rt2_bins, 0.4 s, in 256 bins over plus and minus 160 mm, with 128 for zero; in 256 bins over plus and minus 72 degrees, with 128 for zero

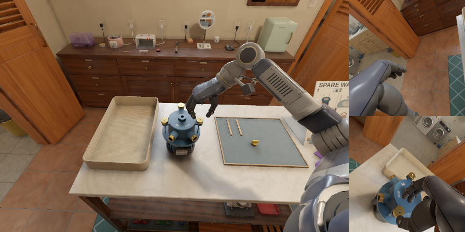R 487 -187 238, 0 0 -100, 20 98 0, 36, tips 15 21 125, 24 72 125, 6 72 125, -10 40 66, -21 39 59. L 378 441 308, 0 0 -100, -94 -35 0, 96, tips 15 12 123, 21 -106 124, 4 -106 125, -13 -107 122, -28 -104 102. Base. Head -12 45. Camera 100 -4 639, 70 -15 -70, -21 -98 1

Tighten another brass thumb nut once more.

0 132 127 108 128 128 128 160 128 128 128 128 128 128 128 128 128 128 128 128 128 128 128 128 128 128 128 128 128 0 128 128 128 128 128 128 128 128 128 128 128 128 128 128 128 128 128 128 128 128
